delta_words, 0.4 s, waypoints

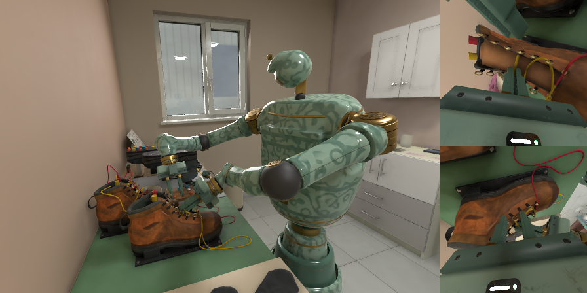R -181 352 721, 22 90 -37, 92 -6 39, 28. L -145 375 655, -84 50 -21, 47 86 20, 4. Base. Camera 1280, -1 22 97, 100 3 0

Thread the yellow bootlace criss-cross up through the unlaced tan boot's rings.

R right 0 tipaway 0 L left 2 down 4 tipaway 0 close 3 B500500500
